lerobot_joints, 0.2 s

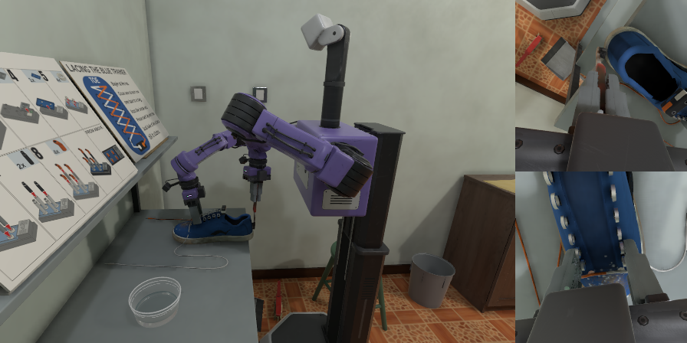R joints 89 18 81 80 -49 -103 -90, 498 -34 83, -17 0 -99, -6 100 1, 47. L joints 119 -1 73 113 -44 -84 -113, 284 -69 146, 4 10 -99, 88 46 8, 9. Torso joints 739. Base. Camera 321 885 567, -4 -95 -31, -100 4 2
{"right_j1.pos": 88.9, "right_j2.pos": 18.4, "right_j3.pos": 80.8, "right_j4.pos": 80.4, "right_j5.pos": -48.6, "right_j6.pos": -103.0, "right_j7.pos": -90.1, "right_grip.pos": 50, "left_j1.pos": 119.0, "left_j2.pos": -0.6, "left_j3.pos": 73.2, "left_j4.pos": 113.5, "left_j5.pos": -44.4, "left_j6.pos": -83.6, "left_j7.pos": -113.2, "left_grip.pos": 10, "t1.pos": 738.6, "forward.pos": 0.0, "left.pos": 0.0, "turn_left.pos": 0.0}

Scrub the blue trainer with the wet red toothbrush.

{"right_j1.pos": 88.5, "right_j2.pos": 18.3, "right_j3.pos": 80.5, "right_j4.pos": 80.1, "right_j5.pos": -48.7, "right_j6.pos": -102.9, "right_j7.pos": -89.9, "right_grip.pos": 40, "left_j1.pos": 122.7, "left_j2.pos": -4.5, "left_j3.pos": 70.0, "left_j4.pos": 107.7, "left_j5.pos": -39.7, "left_j6.pos": -80.6, "left_j7.pos": -97.7, "left_grip.pos": 0, "t1.pos": 738.3, "forward.pos": 0.0, "left.pos": 0.0, "turn_left.pos": 0.0}
